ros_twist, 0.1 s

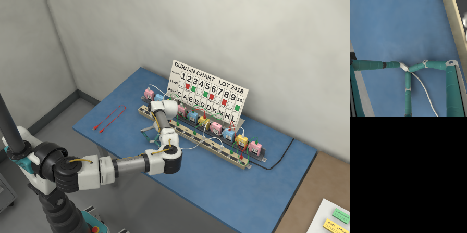R 563 -149 763, -22 27 -94, 60 -72 -35, 18, tips 0 -31 171, 7 3 167, -8 3 167. Base. Camera -272 -955 2300, 52 40 -75, 57 -82 -4

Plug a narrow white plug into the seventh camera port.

twist: {linear: {x: 0.003, y: -0.004, z: -0.001}, angular: {x: 0.00, y: 0.00, z: 0.00}}
gripper: {position: 0.014}
thumb: {thumb_x: 0.000, thumb_y: 0.017, thumb_z: 0.001}
index: {index_x: 0.017, index_y: 0.013, index_z: 0.000}
middle: {middle_x: -0.014, middle_y: 0.008, middle_z: 0.001}
cmd_vel: {linear: {x: 0.000, y: 0.000}, angular: {z: 0.00}}
